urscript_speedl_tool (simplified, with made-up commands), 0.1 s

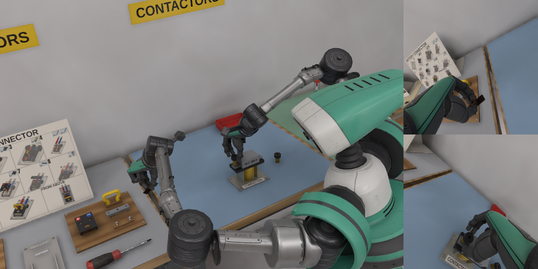R 45 774 1139, 0 100 0, -52 0 85, 32, tips 15 23 125, 24 70 125, 6 70 125, -10 40 66, -21 39 59. L -240 773 1008, 0 100 0, 77 0 -64, 8, tips 14 -35 124, 23 -59 125, 6 -57 125, -10 -43 56, -22 -42 51. Base. Camera 896, -5 51 86, 100 9 0

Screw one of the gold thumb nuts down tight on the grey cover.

right: speedl(in_tool([0.001, 0.001, 0.007, -0.02, -0.05, -2.05]), a=5)
right: rq_move(170)
right: set_thumb([0.000, 0.000, 0.000])
right: set_index([0.000, 0.000, 0.000])
right: set_middle([0.000, 0.000, 0.000])
right: set_ring([0.000, 0.000, 0.000])
right: set_little([0.000, 0.000, 0.000])
left: speedl(in_tool([0.000, 0.000, 0.000, 0.00, 0.00, 0.00]), a=5)
left: rq_move(255)
left: set_thumb([0.000, 0.000, 0.000])
left: set_index([0.000, 0.000, 0.000])
left: set_middle([0.000, 0.000, 0.000])
left: set_ring([0.000, 0.000, 0.000])
left: set_little([0.000, 0.000, 0.000])
set_base([0.000, 0.000, 0.00])
